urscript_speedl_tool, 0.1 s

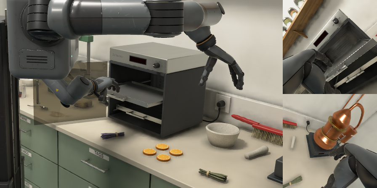R 276 334 1343, 0 100 0, 100 0 3, 96, tips 17 -13 122, 29 106 123, 6 107 125, -18 107 121. L -106 511 1733, 27 76 59, -44 64 -63, 63, tips 17 -8 123, 27 -86 125, 6 -89 125, -16 -85 121. Camera 704, 1 27 96, 100 -5 0

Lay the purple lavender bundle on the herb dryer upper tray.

speedl(in_tool([0.000, 0.000, 0.000, 0.00, 0.00, 0.00]), a=5) # right
rq_move(0) # right
set_thumb([0.000, 0.000, 0.000]) # right
set_index([0.000, 0.000, 0.000]) # right
set_middle([0.000, 0.000, 0.000]) # right
set_ring([0.000, 0.000, 0.000]) # right
speedl(in_tool([0.010, 0.084, -0.007, -0.32, -0.21, -0.59]), a=5) # left
rq_move(85) # left
set_thumb([0.000, 0.000, 0.000]) # left
set_index([0.000, 0.000, 0.000]) # left
set_middle([0.000, 0.000, 0.000]) # left
set_ring([0.000, 0.000, 0.000]) # left
